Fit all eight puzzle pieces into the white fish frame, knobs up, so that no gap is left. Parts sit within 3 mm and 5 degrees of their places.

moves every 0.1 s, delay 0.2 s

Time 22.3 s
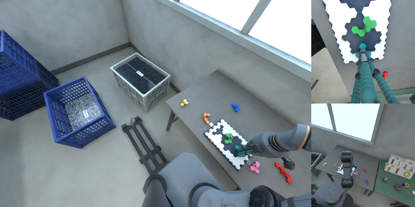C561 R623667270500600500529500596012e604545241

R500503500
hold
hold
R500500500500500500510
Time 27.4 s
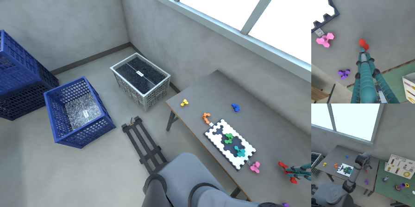C561 R671662246501600501565498576012e626552226

R462491531500518501500
R460495533500520501500
R459498534500520501500
R458499534500520501500
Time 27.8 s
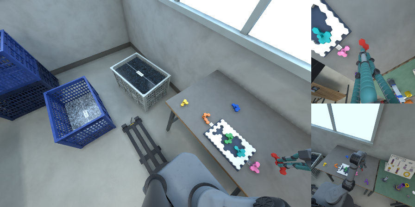C561 R658657256501600501580498560012e618548229

R459499533500520501500
R459498533500520501500
R458498534500521501500
R458499534500521501500
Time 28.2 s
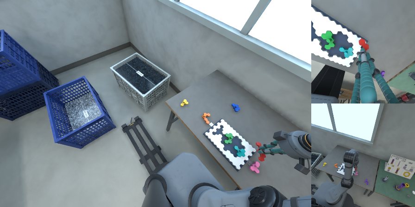C561 R639657270501600500594499533012e608545237

R458499534500520500500
R459499534500520500500
R460500533501520501500
R461501532501520501500
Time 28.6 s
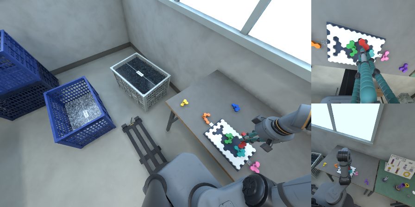C561 R619656287502600500600498500012e597543248

R466503528500517501500
R472506523500514500500
R480508516501510500500
R488509510501506501500
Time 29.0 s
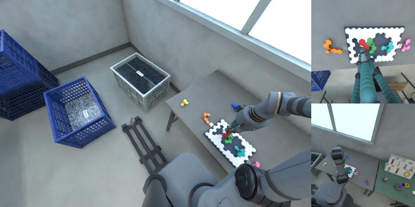C561 R605657298501600500597499477012e591543255

R494507505501503501500
R499505502
R500503500
R500502500
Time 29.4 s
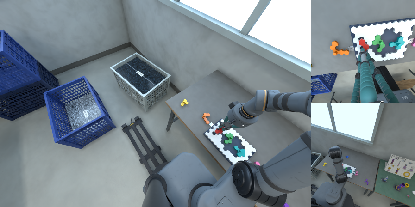C561 R600661302501600501595500469012e589544262

hold
hold
hold
R500503499
R499507499
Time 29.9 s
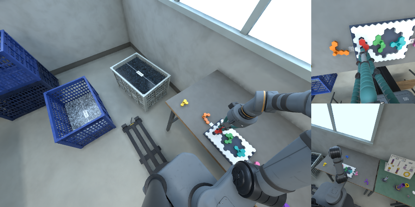C561 R600661302501600501595500469012e589544262

R499511499
R500513500
R500512500
R500509500
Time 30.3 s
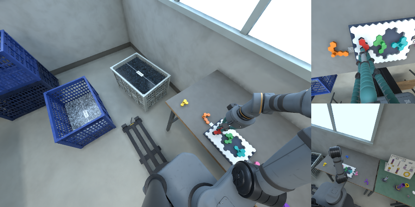C561 R600665301501600501595500469012e590545264

R500507500
R500506500
R500504500
hold
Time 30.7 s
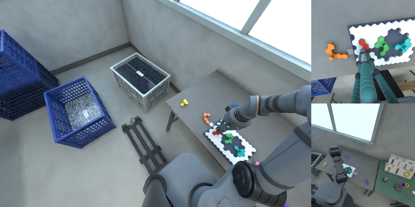C561 R600669302501600501595500469012e591547268

hold
R500500500500500500510
R500500500500500500507
hold
hold
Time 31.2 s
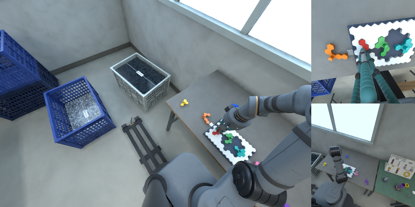C561 R600670301501600501595500469013e591547268

hold
hold
R500491500
R499482501500499500513
R495478507500498500500
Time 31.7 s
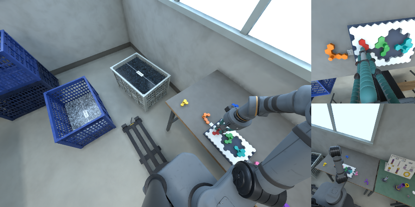C561 R600670301501600501595500469019e591547268

R489480515499496500500
R481486527499492500500
R474492537500489500500
R472499539500488500500
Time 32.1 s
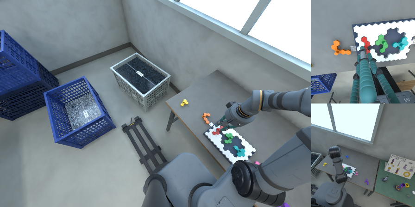C561 R598661305501600501596500472030e588545264

R474505536500489500500
R481510527500491500500
R488512518500494500500
R494510509501497500500
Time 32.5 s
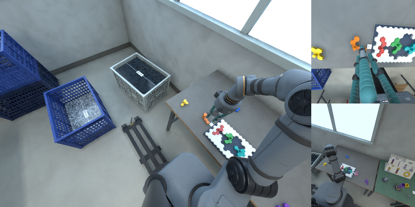C561 R586660320501600500599499488032e582547275

R498508503
hold
R500501500
hold
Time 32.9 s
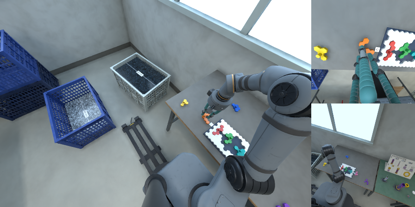C561 R583665325501600500600499494032e580550282

hold
R499508500
R499515500500500500490
R499514500e503508506
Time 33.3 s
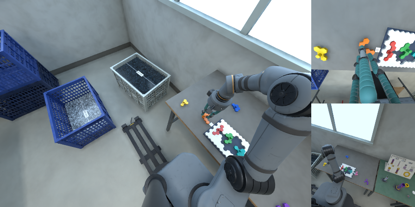C561 R583665325501600501600499494032e580550281

R500509500
R501505500
hold
hold
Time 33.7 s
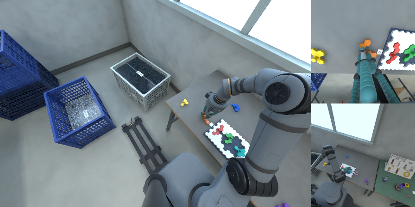C561 R582670325501600500600499494022e580553284

R500499500500500500478
hold
R500500500
hold
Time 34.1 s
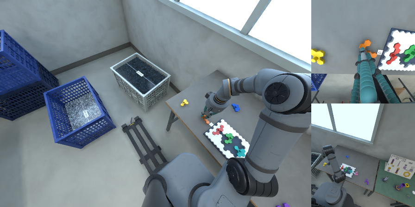C561 R582670325501600500600499494015e581553284

hold
hold
hold
hold
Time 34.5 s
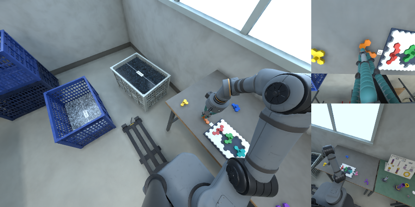C561 R582670325501600501600499494012e581553284

R500491500
R500482499
R503478497500502500500
R508478492500505500500
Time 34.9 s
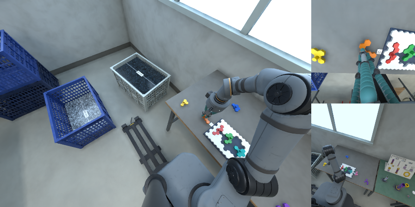C561 R582667325501600501600499494012e580552282

R518481483500511500500
R526485475500516500500
R532489469500519501500
R535493466499521501500
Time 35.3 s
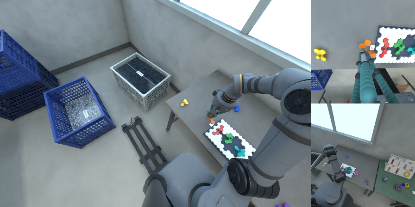C561 R588659320501600501598499483012e582548275

R536496465499522500500
R535498465499522499500
R535499465499522500500
R533501468499521500500
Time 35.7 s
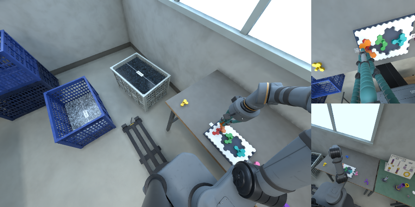C561 R603656305500600501588500453012e589545263

R529503473500518500500
R523505478500514499500
R515507485500509499500
R509509490499506500500
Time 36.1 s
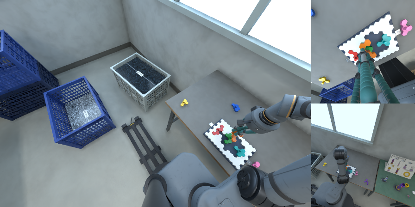C561 R618657292500600501569501428012e597544253

R505507496
R502505499
R500503500500500499500
hold
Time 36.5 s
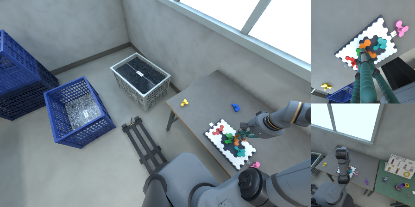C561 R620660289500600500565500424012e599544253

hold
hold
R501504500
R501507500
R501511500
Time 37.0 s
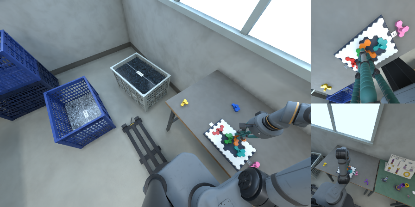C561 R620661289501600500565500424012e599544254

R500512500
R500512500
R500510501
R500508500
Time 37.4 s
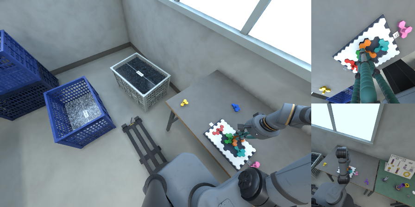C561 R621665289501600500565500424012e601546257

R500506500
hold
hold
hold
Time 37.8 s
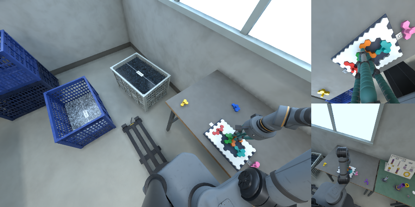C561 R621669289501600500565500424012e602547259

R500500500500500500510
R500500500500500500507
hold
hold
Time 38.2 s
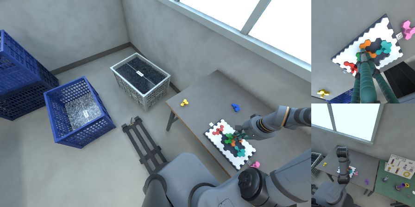C561 R621669289501600500565500424016e603547259

hold
hold
R500492500
R501483498500500500513
R504480490500499500500
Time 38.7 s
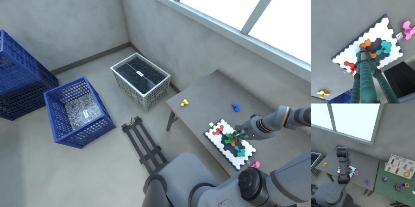C561 R621668289501600500565500424019e602547258

R508483480500498500500
R513487468500497501500
R518492459500497501500
R520496454500497500500
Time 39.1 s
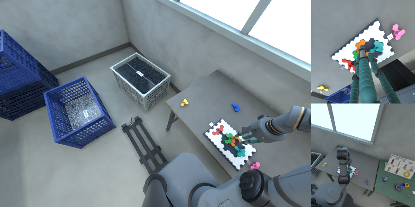C561 R623661283501600501567500426032e600544251

R520499453499497500500
R519503456499497500500
R517506460499497500500
R513509469500498500500
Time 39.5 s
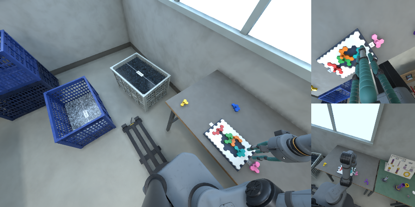C561 R632659264500600501570500429032e602542237

R509511479500499500500
R505510489
R502508496499499499500
hold
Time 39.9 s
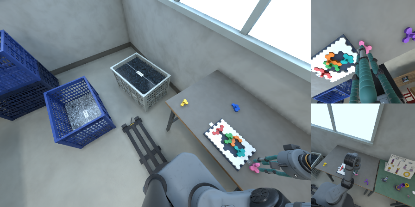C561 R637663252500600501572501431032e607543230

hold
hold
hold
R501508500
R501515499500500500490
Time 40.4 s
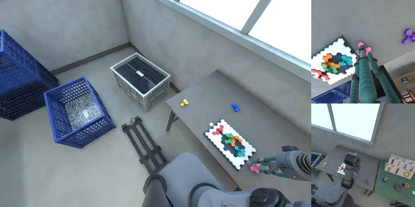C561 R638665252501600501573500431032e608543231

R501514499
R501509500
R500504500
hold
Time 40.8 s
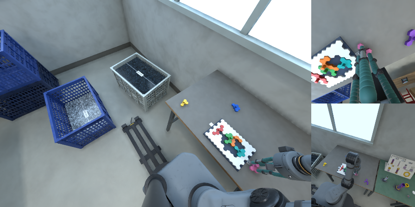C561 R638669251501600500573500431026e612545233

hold
R500500500500500500478
hold
hold
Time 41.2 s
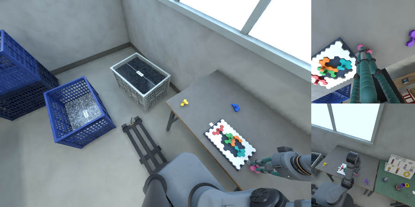C561 R638670251501600501573500431021e613546234

hold
hold
hold
hold
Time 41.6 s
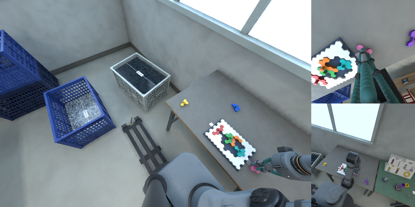C561 R638670251501600501573500431013e613546234

hold
R499491500
R499482500
R497477502500495500500
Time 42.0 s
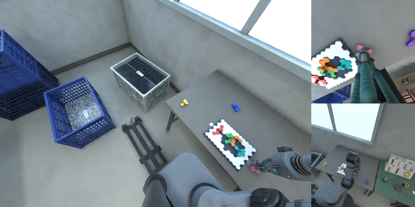C561 R638670251501600500573500431012e613546234

R494478504500489501500
R488482509500478501500
R481486513500469500500
R477490515499462500500
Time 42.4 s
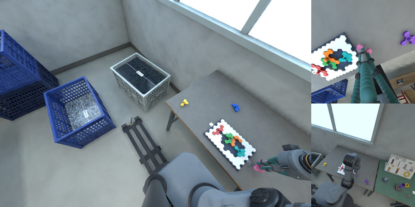C561 R636661253501600501580500440012e605542229

R476494516499459500500e490498498
R476497517500458501500e496500495
R477498516500459501500e499502495
R476500516500460502500e498502499
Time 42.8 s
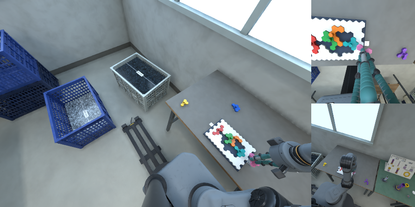C561 R625657260502600500600498501012e598541227

R477501516501461502500e497502503
R480503515501466501500e497502505
R484505511500472501500e499502507
R489507507500481501500
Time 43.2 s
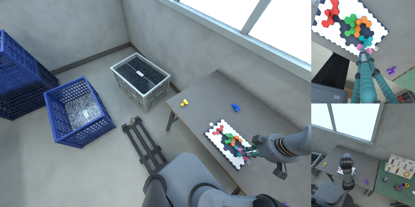C561 R616657266501600500586499550012e597541227

R493509505501488500500
R496508503500494500500
R499505501
R501503500
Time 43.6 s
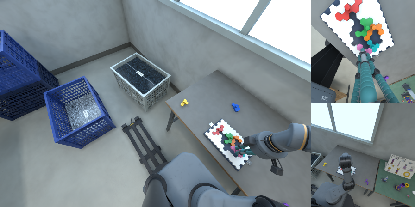C561 R612660269501600500571499571012e596542231

hold
R500501500
hold
hold
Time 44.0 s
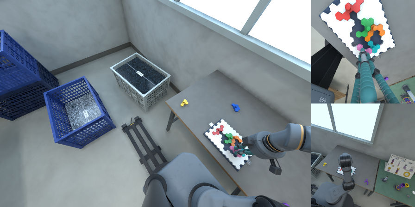C561 R612661269501600500570499571012e597543233

hold
R500503500
R500506501
R500510501e503504503
R499512500e504507504
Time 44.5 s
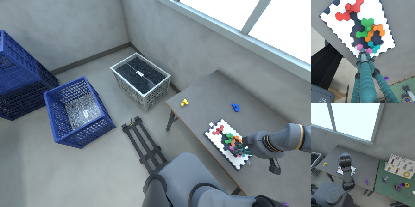C561 R612662269501600500570499571012e597543233

R500511500
R500509500
R500508500
R500506500
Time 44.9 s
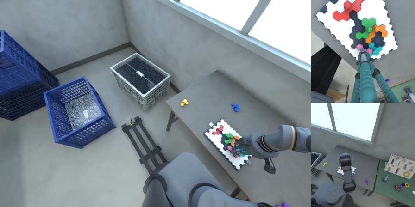C561 R612667270501600500570499571012e599546236

R500503500
hold
hold
R500500500
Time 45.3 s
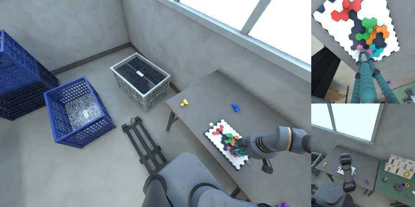C561 R612669269501600500570499571012e600547238

R500500500500500500510
R500500500500500500507
hold
hold
hold
